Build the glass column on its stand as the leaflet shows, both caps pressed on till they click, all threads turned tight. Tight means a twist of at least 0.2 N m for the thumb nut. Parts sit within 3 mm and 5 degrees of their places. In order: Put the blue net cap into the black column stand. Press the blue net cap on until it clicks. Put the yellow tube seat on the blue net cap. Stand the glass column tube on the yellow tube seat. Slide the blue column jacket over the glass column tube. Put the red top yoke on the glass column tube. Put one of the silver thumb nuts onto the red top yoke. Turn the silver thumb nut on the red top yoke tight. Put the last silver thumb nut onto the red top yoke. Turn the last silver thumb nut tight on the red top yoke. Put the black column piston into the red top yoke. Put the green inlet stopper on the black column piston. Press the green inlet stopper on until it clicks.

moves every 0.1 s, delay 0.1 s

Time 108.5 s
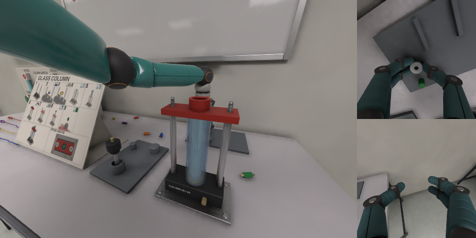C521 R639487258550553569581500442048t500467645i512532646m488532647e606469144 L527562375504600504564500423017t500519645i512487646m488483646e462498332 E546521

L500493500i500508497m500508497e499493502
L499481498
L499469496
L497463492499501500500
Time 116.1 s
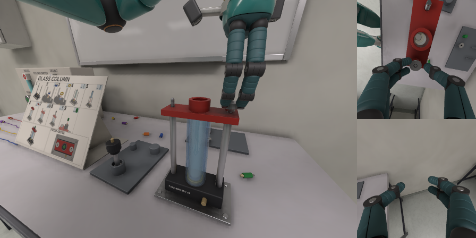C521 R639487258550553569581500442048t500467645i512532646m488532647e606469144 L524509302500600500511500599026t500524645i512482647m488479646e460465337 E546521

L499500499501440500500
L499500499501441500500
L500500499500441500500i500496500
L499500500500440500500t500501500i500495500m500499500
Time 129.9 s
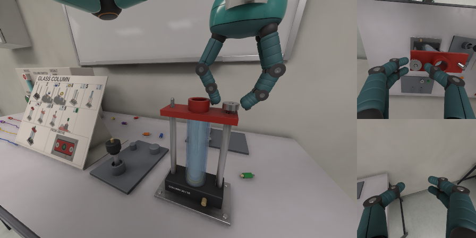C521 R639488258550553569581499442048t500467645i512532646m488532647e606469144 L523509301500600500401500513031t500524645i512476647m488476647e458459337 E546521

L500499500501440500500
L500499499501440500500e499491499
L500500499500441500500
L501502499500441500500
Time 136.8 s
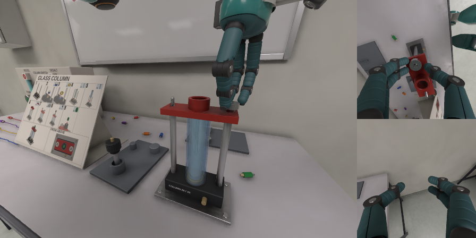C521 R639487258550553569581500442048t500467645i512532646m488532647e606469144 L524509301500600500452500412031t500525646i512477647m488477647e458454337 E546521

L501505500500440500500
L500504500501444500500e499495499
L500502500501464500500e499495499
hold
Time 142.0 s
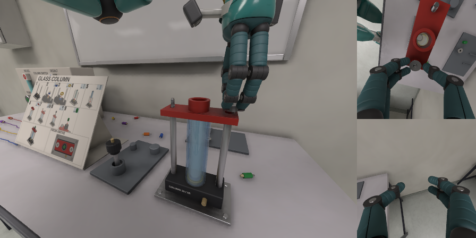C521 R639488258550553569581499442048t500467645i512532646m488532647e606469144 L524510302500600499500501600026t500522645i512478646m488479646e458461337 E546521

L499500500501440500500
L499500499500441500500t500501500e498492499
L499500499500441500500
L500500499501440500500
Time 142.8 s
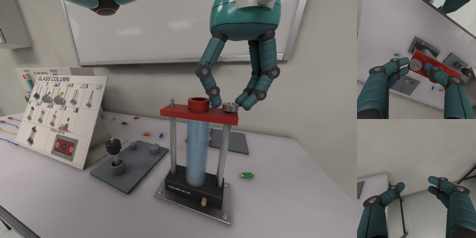C521 R639488258550553569581500442048t500467645i512532646m488532647e606469144 L524509301500600499405500470030t500524645i512477647m488476646e458455337 E546521

L501500499501440500500
L501501499500440500500
L501504500500440500500
L501505500501440500500e500495499
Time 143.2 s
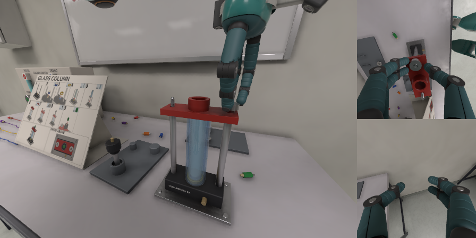C521 R639487258550553569581500442048t500467645i512532646m488532647e606469144 L524509301500600500453500412030t500524645i512477647m488476646e458453336 E546521

L501504500501445500500e500494499
L500502500500465500500
L500501500500487500500
hold
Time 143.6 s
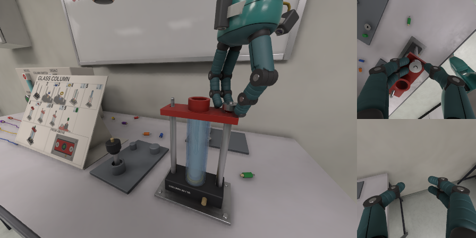C521 R639487258549553569581500442048t500467645i512532646m488532647e606469144 L524511301500600499526500403030t500524645i512477647m488476646e458452336 E546521

L500500500500500500500
Lt500496500i500504500m500504500
Lt500495500i500505500
Lt500495500i500505500m500504500
L500499500t500495500i500505500m500504500
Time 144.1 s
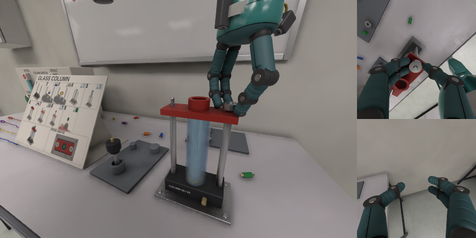C521 R639487258550553569581500442048t500467645i512532646m488532647e606469144 L524511301500600500526500404024t500521645i512480647m488479646e458452336 E546521

Lt500495500i500505500m500504500
Lt500500499i500501500m500504500
Lt500495498i500505498m500503499
Lt500484493i500512495m500510496
Lt500475489i500519492m500517493
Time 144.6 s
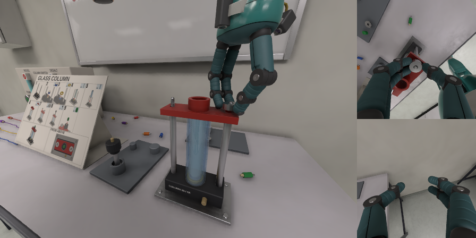C521 R639487258549553569581500442048t500467645i512532646m488532647e606469144 L524511301500600500526500404018t500518645i512483647m488482646e458452336 E546521

hold
Lt500477489m500517493
L500500501i500518492
L500500501500504500500
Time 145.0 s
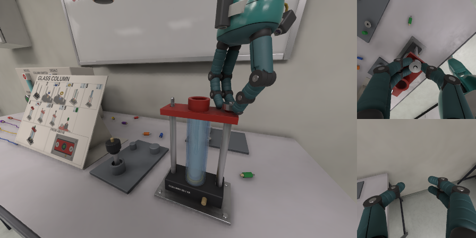C521 R639487258549553569581500442048t500467645i512532646m488532647e606469144 L524511301500600500526500404016t500516645i512484646m488483646e458452336 E546521

L500500500500524500500t500476488i500519492m500518493
L499500500500547500500t500474487i500521491m500519492
L499500501499558500500
L499500501499559500500t500480491i500517494m500515495e499504501
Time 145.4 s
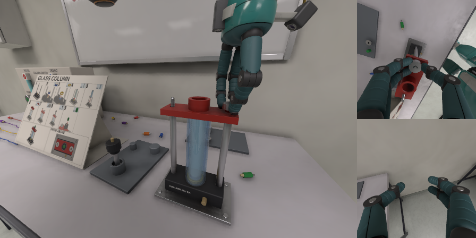C521 R639487258550553569581500442048t500467645i512532646m488532647e606469144 L524511301500600500470500405015t500516645i512484646m488484646e458454336 E546521

L500500501499559500500m500515494
L500500501500560500500t500478490i500518493m500516494
L500500501500560500500
L500500501499560500500t500475488i500519492m500518493e499504500
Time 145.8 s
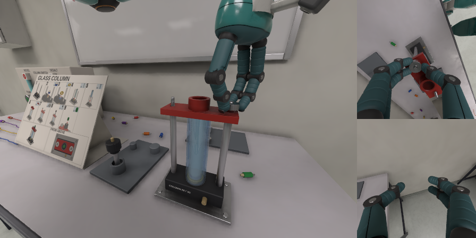C521 R639487258550553569581500442048t500467645i512532646m488532647e607469144 L524511301500600500412500452016t500517645i512484646m488484646e458455337 E546521

L500500501499560500500t500474487i500520491m500519492
L500500501499560500500
L501500501500560500500
L501500501500560500500t500477488i500519492m500517493
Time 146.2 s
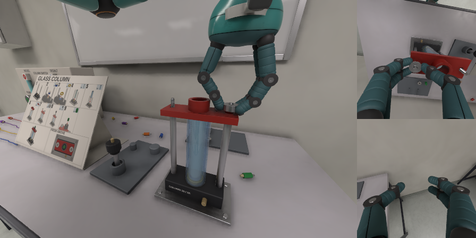C521 R639488258549553569581499442048t500467645i512532646m488532647e606469144 L524512301500600500412500548015t500516645i512484646m488484646e458459337 E546521

L501500500500560500500t500482492i500515494m500513495e502502500
L501500500499560500500t500479490i500517493m500515494
L501500500499560500500t500478490m500516494
L501500500500560500500
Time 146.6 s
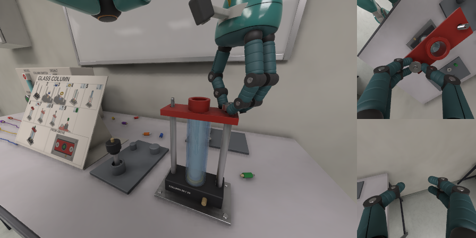C521 R639488258549553569581500442048t500467645i512532646m488532647e606469144 L524511302500600499470501595016t500517645i512484646m488484646e458460337 E546521

L501500500500560500500t500479490m500515494
L501500499500560500500t500482492i500515494m500513495e503503500
L501500499500560500500
L501500499500556500500
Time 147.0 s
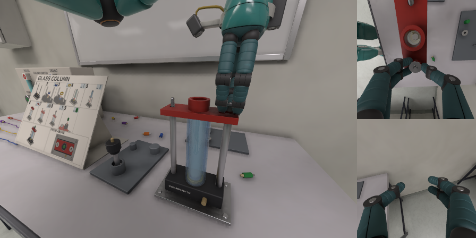C521 R639487258549553569581500442048t500467645i512532646m488532647e606469144 L524511302500600500564500577016t500517645i512484646m488483646e459463337 E546521

L500500500500536500500t500480491i500516494m500514495
L500500500t500478489i500518492m500517493
Lt500475487i500521491m500518492
Lt500474487i500522490m500519492
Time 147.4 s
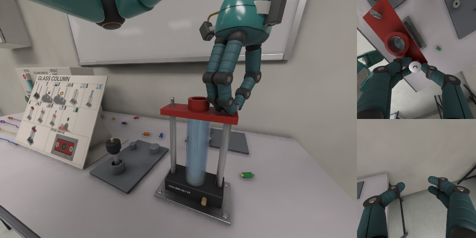C521 R639487258550553569581500442048t500467645i512532646m488532647e606469144 L525511301500600500584500554016t500517645i512483647m488483646e460464337 E546521

Lt500480491i500517493m500515494
L499498500t500493497i500506498m500505498
L499497500500497500500t500501500i500499500m500499500
L499495501500477500500t500502500i500498500m500498500
L500493501500454500500t500503500i500496500m500497500e498490499
L500495500500443500500t500503500i500495500m500496500e498490499
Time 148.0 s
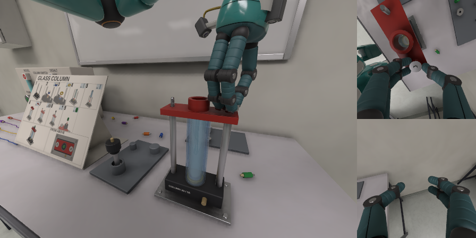C521 R639487258550553569581499442048t500467645i512532646m488532647e606469144 L524510302500600500561500579022t500519645i512481647m488480646e459462337 E546521

L499499500500441500500t500505500i500495500m500496500e498493499
L499502500500441500500i500497500
L499501500501440500500
L499504500501440501500
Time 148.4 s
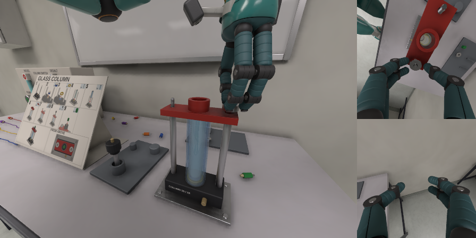C521 R639488258549553569581500442048t500467645i512532646m488532647e606469144 L524510302500600500478500598030t500524645i512477647m488477646e458460337 E546521

L499506500500445500500
L500505500500465500500e498497500
L499502500500487500500
hold
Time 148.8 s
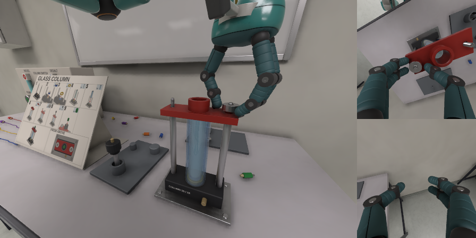C521 R639488258550553569581499442048t500467645i512532646m488532647e606469144 L524512302500600500431500573031t500524645i512477647m488477646e458459337 E546521

L500500500500500500500
Lt500496500i500505500m500504500
L500500499t500495500
L500499498i500505500m500504500
Lt500495500i500505500m500504500
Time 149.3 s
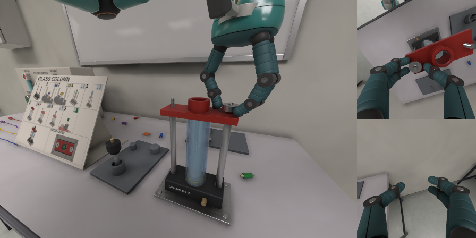C521 R639488258550553569581500442048t500467645i512532646m488532647e606469144 L524512301500600500431500573024t500521645i512480647m488479646e458459337 E546521

Lt500495500i500505500m500504500
L500501500t500501500i500505500m500504500
Lt500501500i500506500m500499500
Lt500489496i500507497m500507498
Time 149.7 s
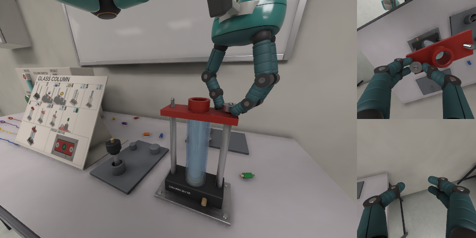C521 R639488258550553569581500442048t500467645i512532646m488532647e606469144 L524511301500600500431500573020t500520646i512485647m488482647e458459337 E546521

L500501500500503500500t500478491i500514494m500514495
L500501501500517500500t500477490i500514493m500516494
L501500501500530500500t500480491i500513494m500514495
L501500500500524500500t500478490i500517493m500516494
Lt500475488i500519492m500518493
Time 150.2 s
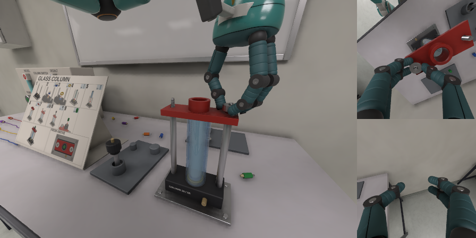C521 R639488258550553569581499442048t500467645i512532646m488532647e606469144 L524512301500600500454500589016t500517645i512485646m488483646e458460337 E546521

Lt500473486i500520491m500520492
hold
L503500500500503500500i500517492m500520491
L503500500500513500500
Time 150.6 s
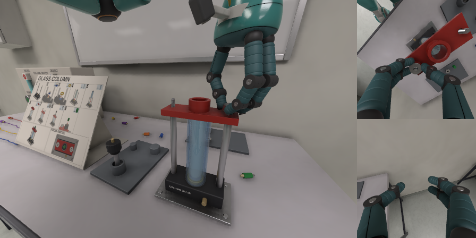C521 R639488258550553569581499442048t500467645i512532646m488532647e606469144 L523512301499600500458500591014t500517645i512488646m488483646e458460337 E546521

L503500500499522500500
L503500500499518499500
L503499500500508499500
hold
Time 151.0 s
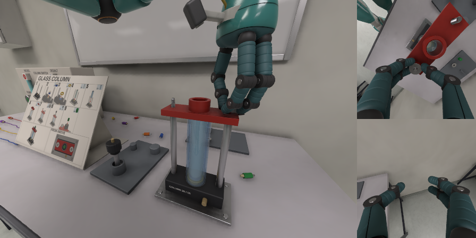C521 R639488258550553569581499442048t500467645i512532646m488532647e607469144 L523512301500600499478501597014t500517645i512489645m488483646e458461337 E546521

hold
L504499499500514500500i500515494m500522491
L504500499500524500500
L504500499499519499500
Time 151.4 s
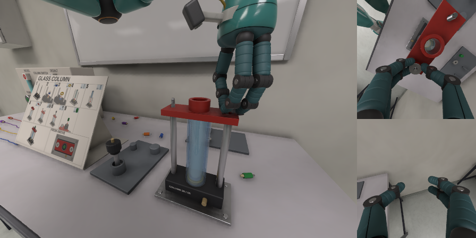C521 R639488258550553569581499442048t500467645i512532646m488532647e606469144 L523512302499600500494500600014t500517645i512488646m488483646e459461337 E546521

hold
Li500518492m500520492
L502500499500501500500
hold
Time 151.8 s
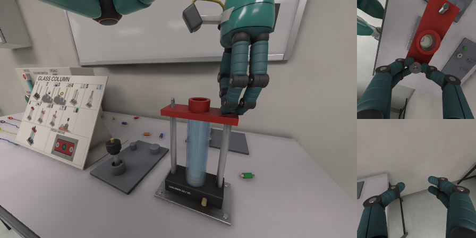C521 R639488258550553569581499442048t500467645i512532646m488532647e606469144 L524512302500600499501501600014t500517645i512487646m488484646e458462337 E546521

L502500499500503500500
L502500499500513500500
L502500499500522499500e501498500
L501500499500517499500
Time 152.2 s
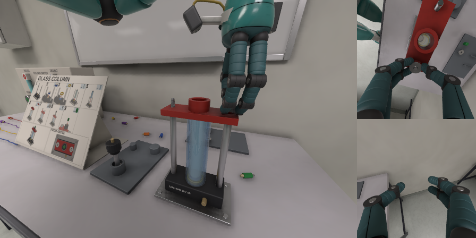C521 R639488258550553569581499442048t500467645i512532646m488532647e606469144 L524512302499600499513501599014t500516645i512486646m488485646e459462337 E546521

L500500499500507500500
L500500499t500474487i500521491m500518492
hold
L500500499500503500500
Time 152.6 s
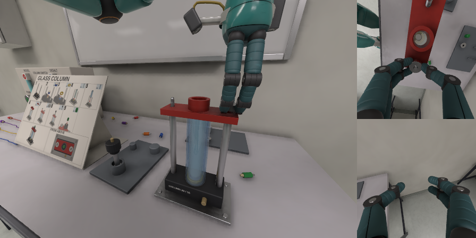C521 R639487258550553569581499442048t500467645i512532646m488532647e606469144 L524511301500600500522501597014t500517645i512485646m488485646e459461337 E546521

L500500499500514500500
L500500499500524500500
L500500499500519500500
hold
